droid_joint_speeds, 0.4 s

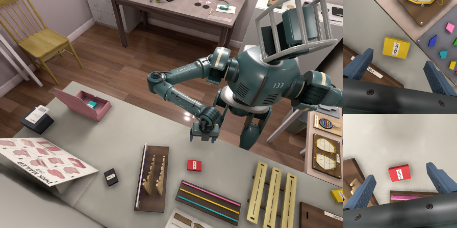R joints 90 48 -84 121 93 -96 55, 378 -165 172, 0 0 -100, -31 95 0, 93. L joints 119 105 -113 105 85 -97 31, 295 545 137, 0 0 -100, -50 87 0, 93. Torso joints 373. Base. Camera 797 -154 976, -51 -21 -83, -39 92 1

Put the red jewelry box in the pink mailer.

[-0.20, -0.16, -0.12, -0.45, -0.27, 0.18, -0.30, 0.16, -0.09, -0.07, -0.14, -0.06, 0.00, 0.22, 0.00, 0.15, 0.000, 0.000, 0.000, 0.000]
